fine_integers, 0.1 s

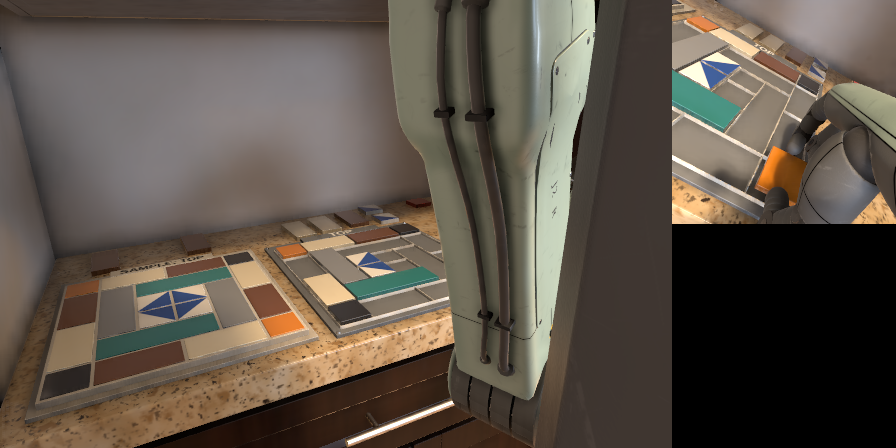R 398 -317 28, 12 18 -98, 99 4 13, 25, tips 23 26 129, 22 86 130, 8 54 76, -14 52 67. Base. Camera -129 171 341, 88 -36 -32, -39 -92 -3
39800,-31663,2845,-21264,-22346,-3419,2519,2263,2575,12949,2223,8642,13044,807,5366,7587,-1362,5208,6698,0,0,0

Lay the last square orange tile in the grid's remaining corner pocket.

39802,-31623,2075,-21323,-22359,-3357,991,2334,3761,12598,2431,7598,12650,807,5369,7578,-1361,5217,6700,-2,1,0
